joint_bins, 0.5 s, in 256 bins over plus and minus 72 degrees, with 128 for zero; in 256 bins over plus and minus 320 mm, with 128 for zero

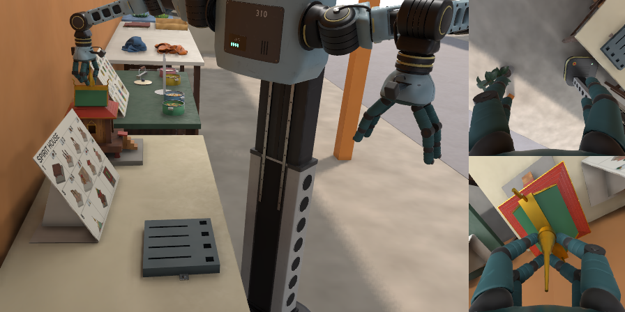R joints 78 106 -106 57 109 -70 -76, 168 -753 1048, -1 0 -100, 92 38 0, 21, tips 18 -18 130, 19 19 130, -19 7 127, -19 -7 127. L joints 56 116 -53 114 -75 89 -87, 303 505 1216, 0 0 -100, 0 -100 0, 112, tips 19 66 131, 19 -66 131, -19 -66 131, -19 66 131. Torso joints 876. Base. Camera 1070 760 1500, -70 -58 -40, -66 75 6

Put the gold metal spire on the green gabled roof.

122 135 130 136 130 131 228 14 128 128 128 128 128 128 128 128 128 128 128 128 128 128 128 128 128 128 128 255 128 128 128 128 128 128 128 128 128 128 128 128 128 128 128 128
